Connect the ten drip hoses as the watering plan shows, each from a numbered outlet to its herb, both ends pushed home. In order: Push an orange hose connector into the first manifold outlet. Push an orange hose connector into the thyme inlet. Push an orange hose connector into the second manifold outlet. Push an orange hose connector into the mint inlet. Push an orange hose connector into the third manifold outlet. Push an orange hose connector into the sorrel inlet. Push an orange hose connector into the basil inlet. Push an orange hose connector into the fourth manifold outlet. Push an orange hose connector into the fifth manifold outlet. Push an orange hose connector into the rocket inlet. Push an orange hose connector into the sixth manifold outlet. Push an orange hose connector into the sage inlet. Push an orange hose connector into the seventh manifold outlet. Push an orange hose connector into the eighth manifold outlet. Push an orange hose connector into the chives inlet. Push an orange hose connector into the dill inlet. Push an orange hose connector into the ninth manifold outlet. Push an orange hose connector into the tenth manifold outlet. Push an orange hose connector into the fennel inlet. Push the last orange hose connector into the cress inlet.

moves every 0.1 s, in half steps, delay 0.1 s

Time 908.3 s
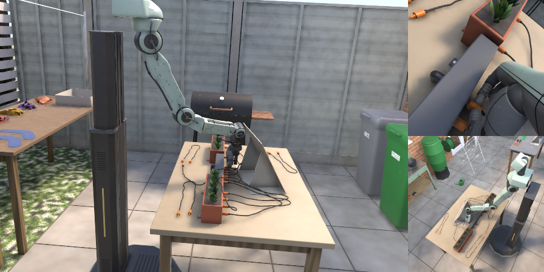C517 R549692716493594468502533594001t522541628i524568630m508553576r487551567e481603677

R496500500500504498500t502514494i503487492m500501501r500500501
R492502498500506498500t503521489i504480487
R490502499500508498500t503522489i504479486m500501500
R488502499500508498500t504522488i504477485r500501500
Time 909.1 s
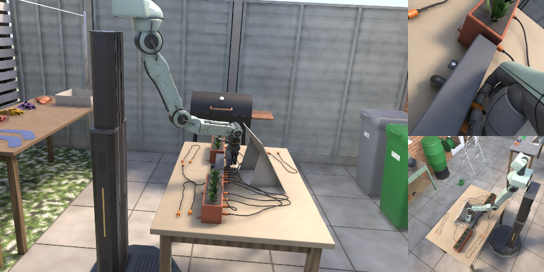C517 R548692716493595468512532594000t521542628i524568631m508554576r487552568e475606675

R478504497
R476504497498500500500
R474504497
R474504499
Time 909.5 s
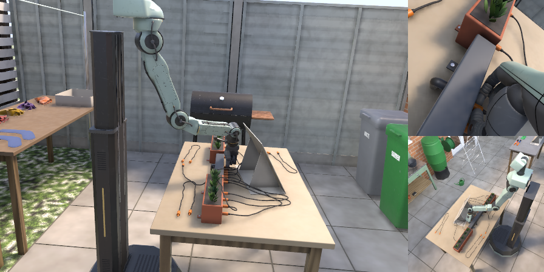C517 R547692716493595469517532593000t520543628i524568631m508554576r487552567e472607674

hold
hold
R494504498t503511494i503488493
R508504500t500499500i500499500
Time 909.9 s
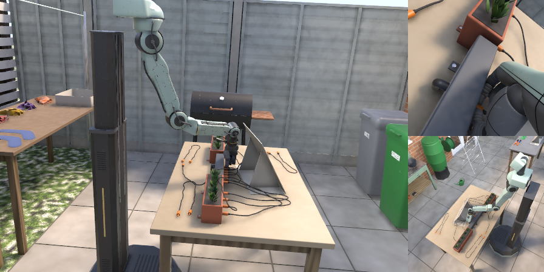C517 R546692716493595468517532593000t520543628i524569631m508554576r487552567e472607674

R510504499i500501500
R506502500
R506500500t499500500i499501500
R506498502t499499500i499501500
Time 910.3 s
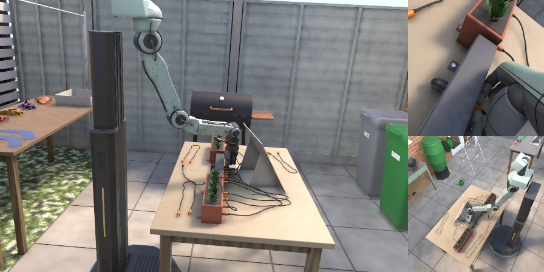C517 R547692716493594468516533593002t520541628i525570631m508554576r487552567e474606675

R504488506t499495500i499505500m500500501r500500501
R505476510t501495500i499507499m500499506r500498506
R507460514i500505499m500500507r500497508
R507452514500504500500t502500501i500501500m500500507r500497508
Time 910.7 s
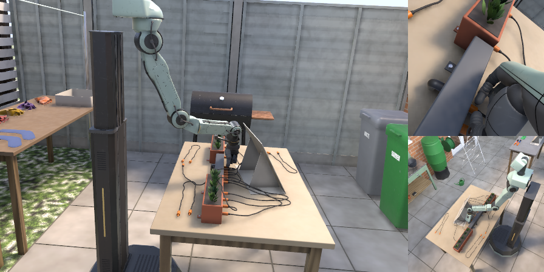C517 R548689717493595468516533593008t520537628i524574631m508554578r487551569e474606675

R506460504502522500500t502502501i500499500m500500507r500499506
R501474486502542500500m500499506r500500505
R494472466502558500500
R489464450504568500500
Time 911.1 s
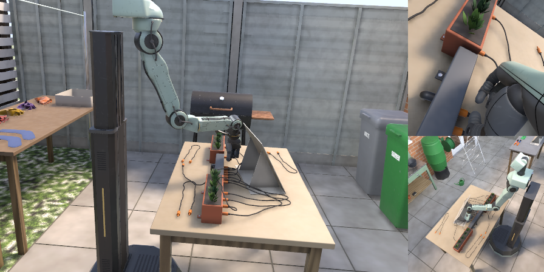C517 R549681717488595471532531589008t522537629i524575631m508553587r487548578e471607674

R485458437504572498500
R482456427502572498500m500500501
R480456421500572496500
R478458419500570496500
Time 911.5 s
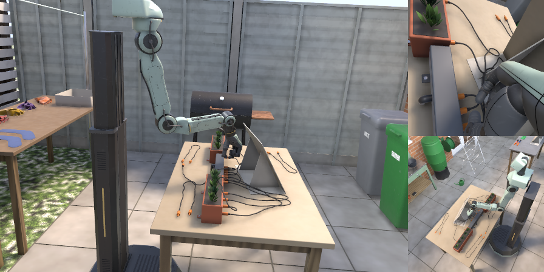C517 R545672705477596484574528561007t522538629i524575631m508552589r487549580e457612666

R474460419500570498500
R474462417500572498500
R472464415498572498500
R468468416498570498500
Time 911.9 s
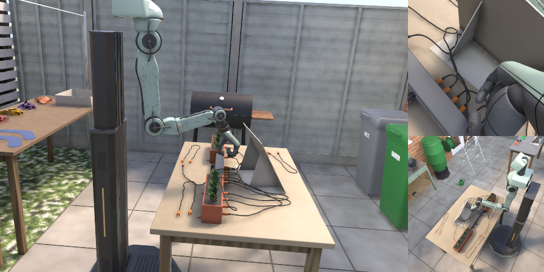C517 R540662688475597499596525514007t522538629i524575631m508552590r487549580e443614661

R466472416496570498500
R466476416496572498500
R466478416496572498500
R464482416496572498500
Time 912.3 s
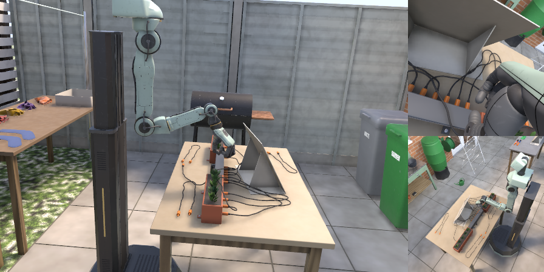C517 R532656670480597512589523461007t522538629i524575631m508552590r487549580e432614660

R460488416496572498500
R460492418494570500500
R460496418494570500500
R460500418496572500500
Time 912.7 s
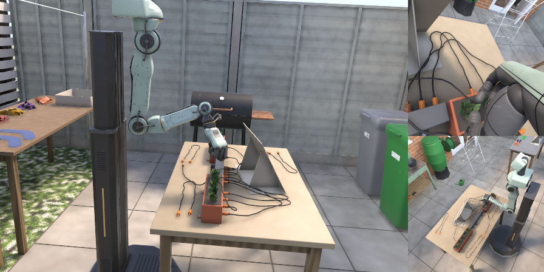C517 R524652652491598518556520420007t522538629i524575631m508552590r487549580e426613660

R458506418496572500500
R456512418494572502500
R454518418494572502500
R454526418494572502500
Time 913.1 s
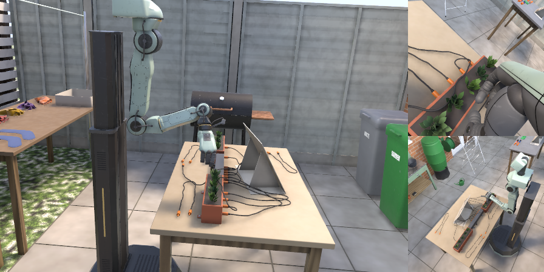C517 R515653634502598519505519402007t522538629i524575631m508552590r487549580e425613662

R454534418494572502500
R456542420496572504500
R456552424496572504500
R456562426496572504500
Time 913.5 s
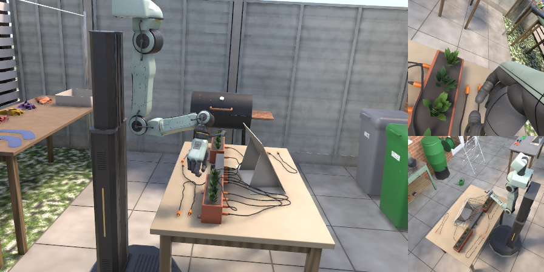C517 R505660616511599513452517414007t522538629i524575631m508552590r487549580e429614663

R458576432496572504500
R465584442496570504500
R474578459496562504500
R485568475496550504500
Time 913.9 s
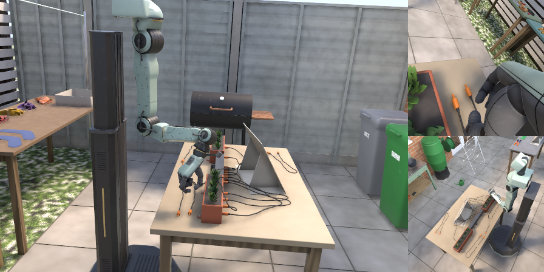C517 R496676601514599505414515451007t522538629i524575631m508552590r487549580e438614660

R491550488498536502500
R496534496498524502500
R498516500498512502500
R500504500500504500500
